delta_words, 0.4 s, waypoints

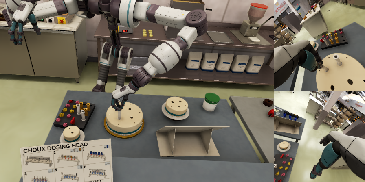R -534 466 1017, 0 100 0, -35 0 -94, 119, tips 21 -14 152, 30 130 154, 6 130 155. L -42 838 923, -1 100 0, 97 1 25, 0, tips 20 -48 154, 30 -60 154, 6 -64 153. Base. Camera 1021, 5 61 79, 100 -8 0

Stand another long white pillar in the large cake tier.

R right 1 down 1 near 4 tipaway 0 L right 4 down 6 tipright 1t502491498i500503499m500499500 B500500500
